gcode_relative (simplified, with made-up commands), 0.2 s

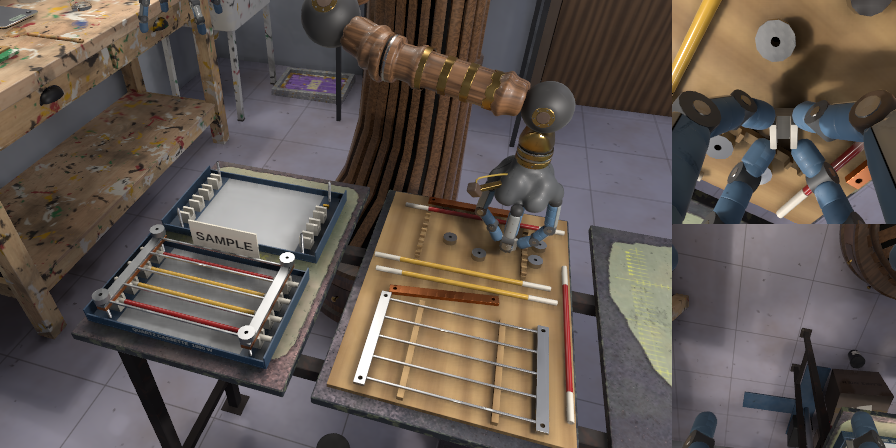R 462 -353 237, 0 0 -100, 0 100 0, 195, tips 0 -110 179, 109 0 179, 0 109 179, -109 0 179. L 304 652 40, 0 0 -100, 43 -90 0, 27, tips 0 23 178, 24 0 177, 1 -24 178, -23 0 178. Camera 1049 1027 730, -48 -59 -65, -77 63 -1

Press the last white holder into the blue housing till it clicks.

T2 G91 G1 X-0.2 Y0.4 Z1.9 A0.0 B0.0 C0.0 S11.6
T2 M100 (thumb) 0.0 -2.2 -1.3
T2 M100 (index) -3.3 0.0 -2.0
T2 M100 (middle) -0.4 3.7 -2.5
T2 M100 (ring) 3.8 0.0 -1.9
